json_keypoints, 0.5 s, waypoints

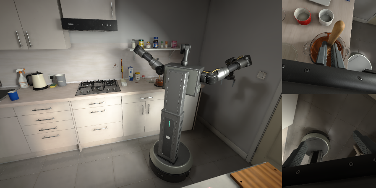R 563 -384 1079, 0 0 -100, 0 -100 0, 110. L 457 488 1156, 53 -42 -74, -62 -78 0, 11. Base. Camera -1308 -429 1618, 75 53 -40, 58 -81 1
{"right": {"points": [562.6, -384.3, 1199.0, 562.6, -319.4, 1078.9, 562.6, -449.4, 1079.1]}, "left": {"points": [393.3, 538.0, 1244.6, 447.0, 475.7, 1155.8, 466.2, 499.9, 1155.9]}, "base": [0.0, 0.0, 0.000]}

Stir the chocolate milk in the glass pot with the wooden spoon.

{"right": {"points": [564.1, -386.7, 1197.3, 564.0, -321.7, 1077.3, 564.0, -451.7, 1077.3]}, "left": {"points": [437.6, 484.8, 1244.7, 493.7, 426.5, 1155.5, 506.2, 442.1, 1155.5]}, "base": [0.0, 0.0, -0.002]}
